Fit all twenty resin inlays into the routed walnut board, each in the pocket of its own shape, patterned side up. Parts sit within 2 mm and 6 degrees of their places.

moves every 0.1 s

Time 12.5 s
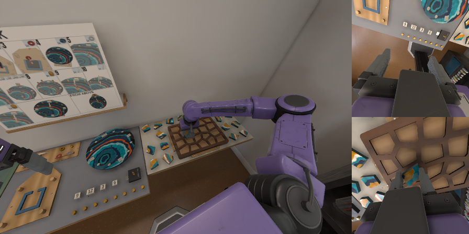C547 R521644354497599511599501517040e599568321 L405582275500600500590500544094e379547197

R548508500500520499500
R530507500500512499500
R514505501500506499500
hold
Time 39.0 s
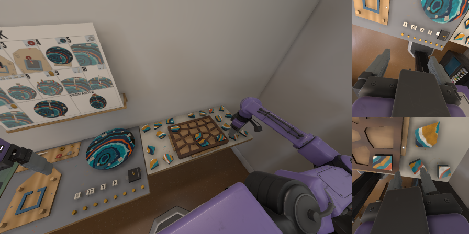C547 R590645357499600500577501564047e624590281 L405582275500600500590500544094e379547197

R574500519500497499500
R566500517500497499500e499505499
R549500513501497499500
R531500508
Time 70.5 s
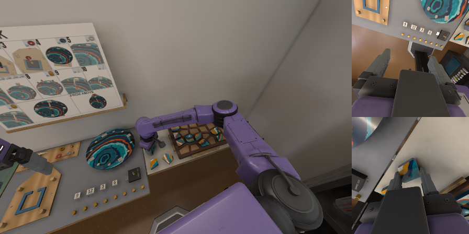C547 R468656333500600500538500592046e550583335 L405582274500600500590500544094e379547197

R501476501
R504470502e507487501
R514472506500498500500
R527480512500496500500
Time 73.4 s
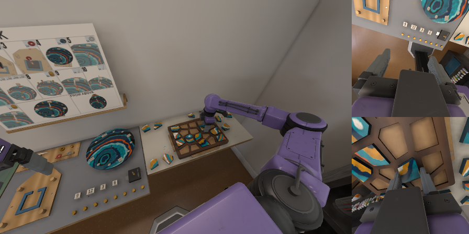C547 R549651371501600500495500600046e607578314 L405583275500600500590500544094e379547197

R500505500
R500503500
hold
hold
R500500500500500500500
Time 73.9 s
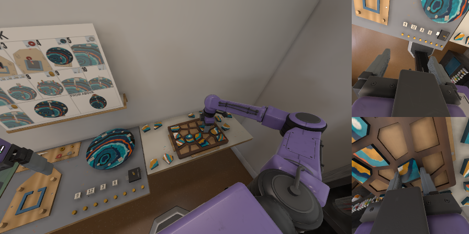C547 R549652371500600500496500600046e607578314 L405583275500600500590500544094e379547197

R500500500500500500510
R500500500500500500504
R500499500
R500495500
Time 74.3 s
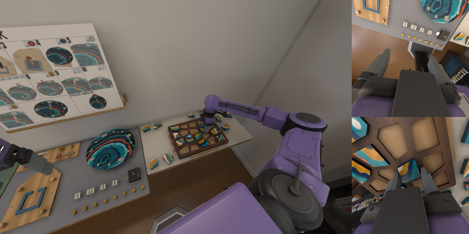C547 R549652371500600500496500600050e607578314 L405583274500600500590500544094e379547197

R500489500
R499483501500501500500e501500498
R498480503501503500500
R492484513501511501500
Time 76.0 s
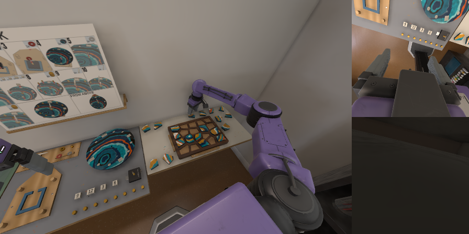C547 R530645402492599509574500568047e584580330 L405583274500600500590500544094e379547197

R500508500
R499516501
R499524501
R499526502
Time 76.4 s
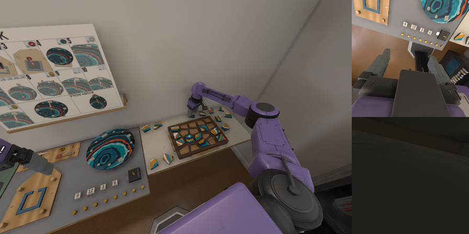C547 R530651402492599509574500567047e583581330 L405583275500600500590500544094e379547197

R500522501
R500516500
R500509500
R500504500501500500482
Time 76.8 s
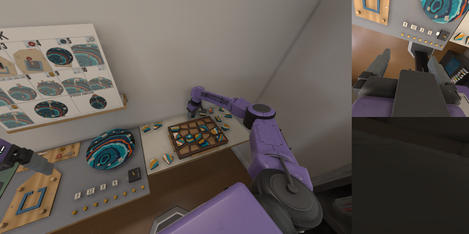C547 R530656403492599509574500568047e581583331 L405583274500600500590500544094e379547197

hold
hold
hold
R500499500
R500493500
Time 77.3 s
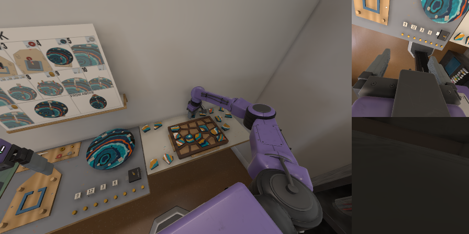C547 R530656403492599509574500567038e582583331 L405583274500600500590500544094e379547197

R500486499
R501476498500499500500e506494499
R502470494499498500500e509492497
R506473484499492500500e519491492
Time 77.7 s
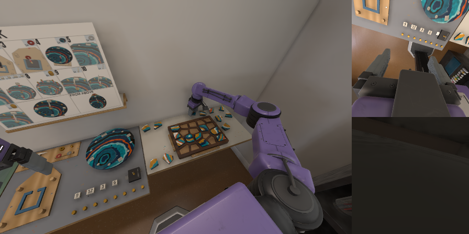C547 R530647401491599509573500569038e584581330 L405582274500600500590500544094e379547197

R511479471499485499500e529491486
R520490452499474499500e543495476
R526496437499466499500e552497466
R530500426499460500500e556499456
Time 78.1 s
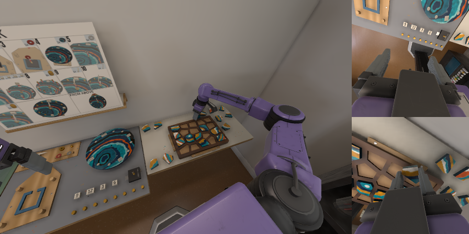C547 R537643385490599507549499587038e597578323 L405582274500600500590500544094e379547197

R531502422499458500500
R529504426499461500500
R525506435499466500500
R517508453498475500500
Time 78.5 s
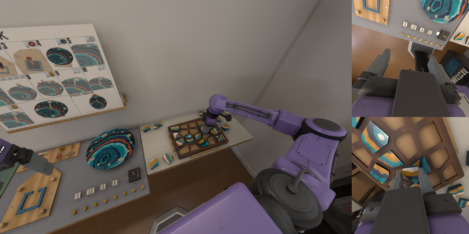C547 R546645361488599502506499600038e613577307 L405583275500600500590500544094e378547197

R510507472498484500500
R505505487
hold
hold
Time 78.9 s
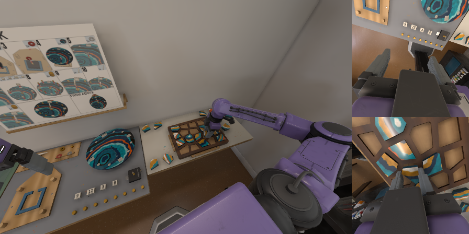C547 R548647356488599499496500600038e617577302 L405583274500600500590500544094e379547197

hold
R500504500
R499507500
R499509500
R500509500
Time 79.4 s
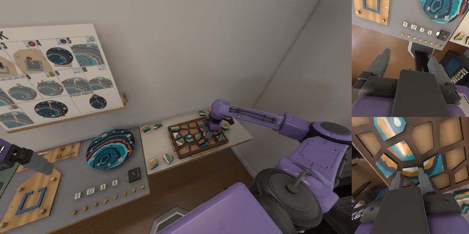C547 R548648356488599499497500600038e616577303 L405583275500600500590500544094e379547197

R500508500
R500507500
R500505500
R500505500
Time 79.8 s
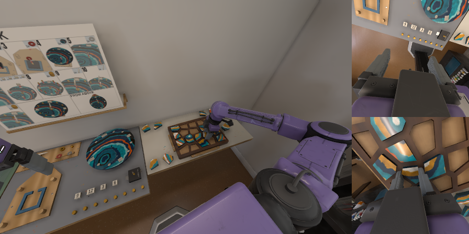C547 R548651356488599499497500600038e616577303 L405583275500600500590500544094e379547197

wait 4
R500500500
hold
hold
hold
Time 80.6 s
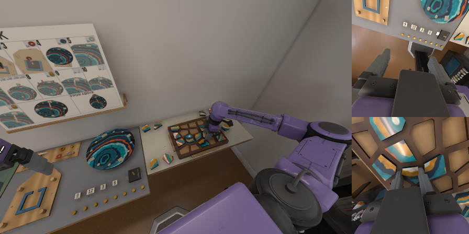C547 R548652356488599499497500600038e616578303 L405583274500600500590500544094e379547197

R500500500500500500510
R500500500500500500504
hold
hold
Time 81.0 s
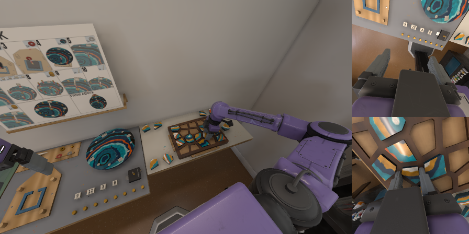C547 R548652356488599499497500600042e616578303 L405583275500600500590500544094e379547197

R500498500
R500495500
R500489500
R501483501500501500500
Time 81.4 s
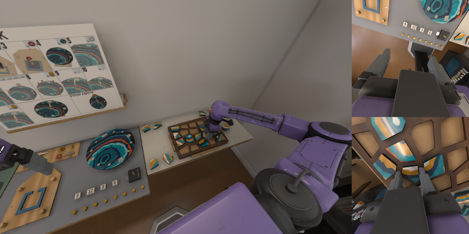C547 R548650356488599499497500600042e616577303 L405583274500600500590500544094e379547197

R505481505500505500500
R515486514499513499500
R528492526498525498517
R543497541496538497500
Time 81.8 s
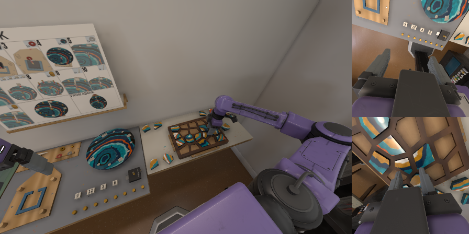C547 R554645362489599500515501599042e617577302 L405583275500600500590500544094e379547197

R554499552495548496500
R562500559495553496500
R564501561496556495500
R565501561498557495500
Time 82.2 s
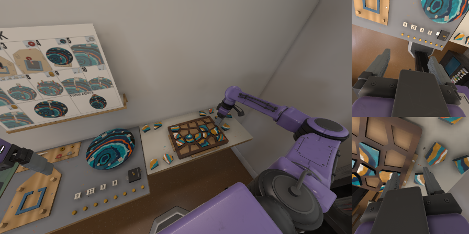C547 R572645379493600499564505576059e614577306 L405583274500600500590500544094e378547197

R562500559499556494500
R557500554499551495500e471505530
R547500544500542496500
R533501530501529497500
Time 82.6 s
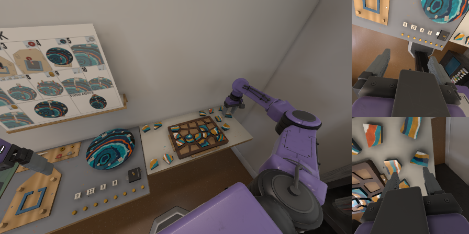C547 R592645398498600499597502525059e605578316 L405583274500600500590500544094e378547197

R519501517501516498500
R509500508501507498500
hold
hold
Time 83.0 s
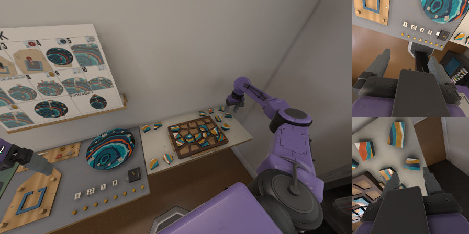C547 R597645403500600500599500510059e601579320 L405583275500600500590500544094e379547197

hold
hold
R500509501
R501517501
R501525501
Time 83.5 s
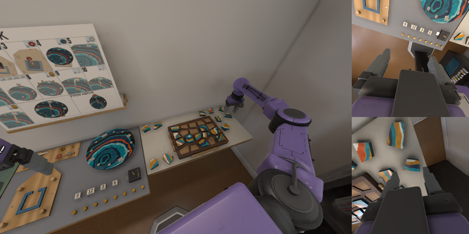C547 R597648403500600500599500511059e600579320 L405583275500600500590500544094e379547197

R501526501
R501523500
R500516500
R500509500
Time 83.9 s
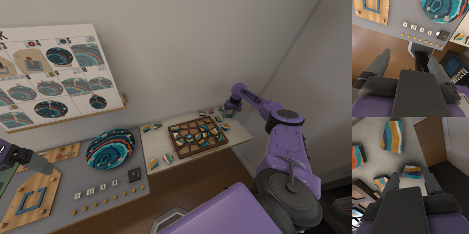C547 R597656403500600500599500511059e598582321 L405583274500600500590500544094e378547197

R499504500500500500481
R500501500
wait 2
R500499500
R498493499
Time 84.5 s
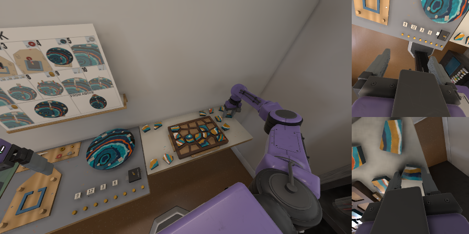C547 R597657403500600500599500511049e598582322 L405583274500600500590500544094e379547197

R495486498
R494476498
R493470495500499500500
R488472488500497500500
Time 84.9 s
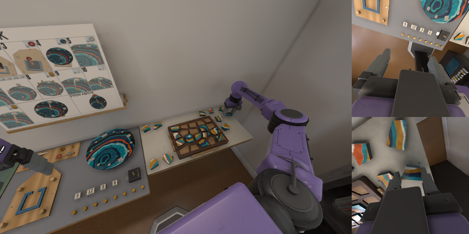C547 R595650403500600500599500511049e600579320 L405583274500600500590500544094e378547197

R479480478500495500500
R465490464499492500500
R453496452499489501500
R443499443499488501500
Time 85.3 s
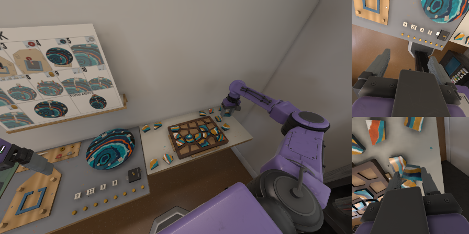C547 R585645392501600501598499519049e609577312 L405583274500600500590500544094e378547197

R439500438499487501500
R437500437499487500500
R437500437499486500500
R436500437499486500500
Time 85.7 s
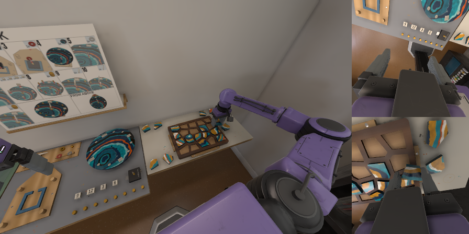C547 R564645372501600501594499534049e615576305 L405583275500600500590500544094e379547197

R436501437498486501500
R436501437499487501500
R437502438499487501500e490505514 Le500500499
R442505442499488500500
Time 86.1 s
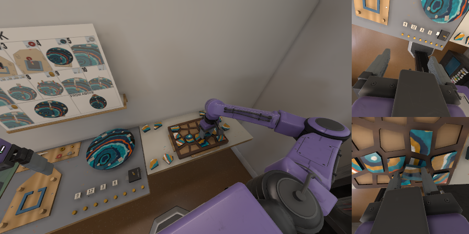C547 R543645350500600501588499548049e614576307 L405583275500600500590500544094e379547197

R449507449499489500500
R464507464499492501500
R478507478499495501500
R490505490
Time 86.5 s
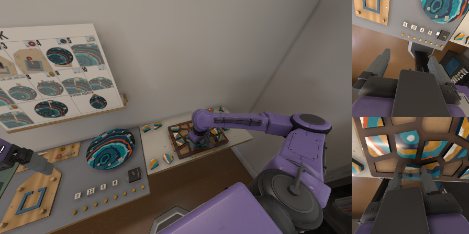C547 R530647337500600501582499557049e609578313 L405583274500600500590500544094e379547197

hold
hold
hold
R500503500
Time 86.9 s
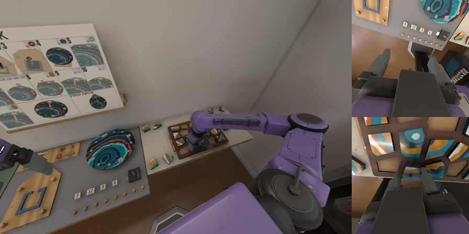C547 R528648335500600500582500558049e608579313 L405583274500600500590500544094e379547197

R500506500
R501509500
R501509500
R501508500
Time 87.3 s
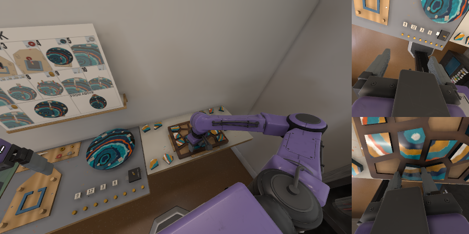C547 R528651335500600500582500558049e608579313 L405583274500600500590500544094e379547197

R500507499
R500505499
R500504500
R500503500
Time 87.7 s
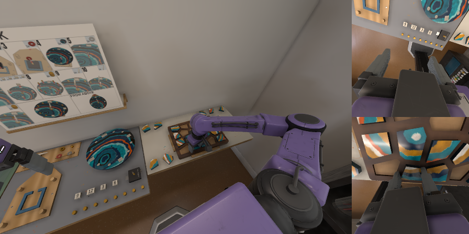C547 R528652335500600500582500558049e608579314 L405583274500600500590500544094e379547197

hold
hold
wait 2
R500501500500500500510
R500501500500500500504
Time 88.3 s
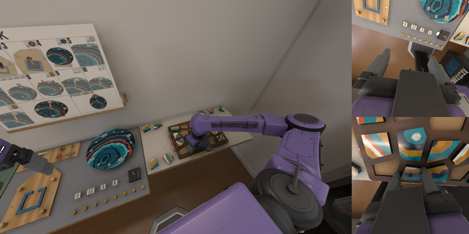C547 R528652335500600500582500558051e607580314 L405583275500600500590500544094e379547197

hold
hold
R500500500
R500496500
R500490500500499500500
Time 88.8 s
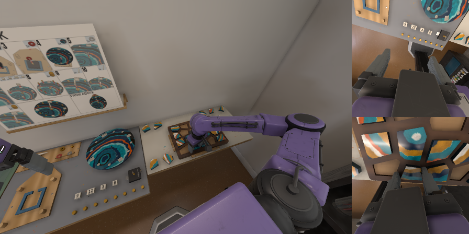C547 R528652335500600500582500558053e607579314 L405583274500600500590500544094e379547197

R499483500
R496480499500497500500
R486483495500489500500
R473490490500479500500
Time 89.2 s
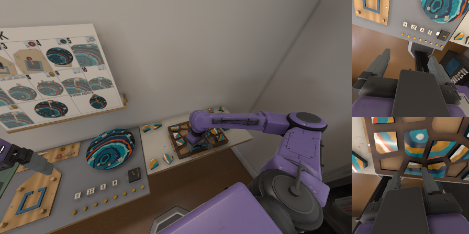C547 R525646334500600500577500563053e607578314 L405583275500600500590500544094e378547197

R455496484500464500500e465506530
R440499479500452500500
R430500475500444500500
R426500473500441500500e430511537
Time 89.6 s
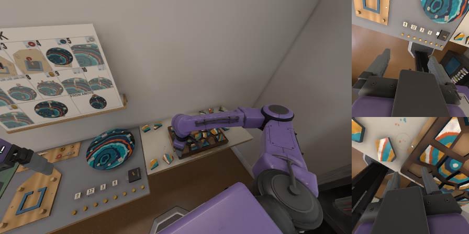C547 R509646328500600500540500592053e592580326 L405583274500600500590500544094e378547197

R425499473500440500500e423513530
R426499472500440501500e423513522
R431500474500445501500e428513514
R440500478500452501500e437511507
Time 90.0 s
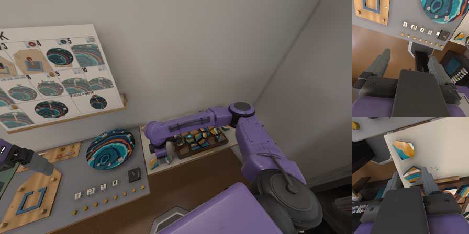C547 R481645318501600500464501593053e566584335 L405583274500600500590500544094e379547197

R457500485500466501500e456509502
R474499491500479501500
R489499496
hold
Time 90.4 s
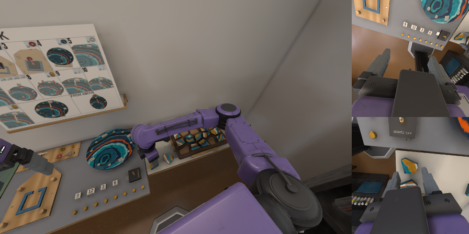C547 R472645314500600500442501581053e553586335 L405583275500600500590500544094e379547197

hold
hold
hold
R500509500500499500500
